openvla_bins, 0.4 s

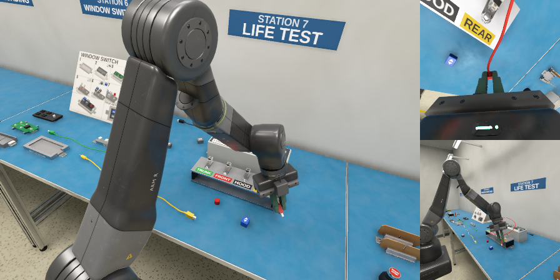R 198 190 723, 24 85 46, 95 -31 9, 11. Base. Camera 1498, 4 -82 -57

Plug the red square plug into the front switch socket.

108 104 136 172 98 103 1 128 128 128
